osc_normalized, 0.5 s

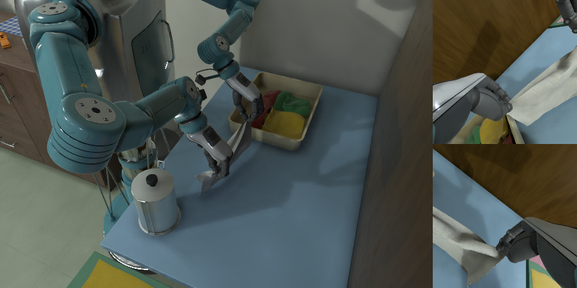R 370 -236 947, -8 3 -100, 93 -37 -8, 0, tips 14 52 119, 23 48 123, 3 54 125. L 407 -9 948, 7 -1 -100, -98 20 -7, 0, tips 17 -45 121, 21 -59 125, 4 -58 124. Base. Camera 519 -775 1582, -19 69 -70, 97 26 0

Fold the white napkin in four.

[0.096, -0.016, -0.141, 0.000, 0.000, 0.000, 1.00, 0.002, 0.009, 0.003, 0.000, 0.000, 0.000, 0.000, 0.000, 0.000, 0.099, -0.014, -0.147, 0.002, 0.041, 0.003, 1.00, 0.000, 0.000, 0.000, 0.000, 0.000, 0.000, 0.000, 0.000, 0.000, 0.000, 0.000, 0.000]
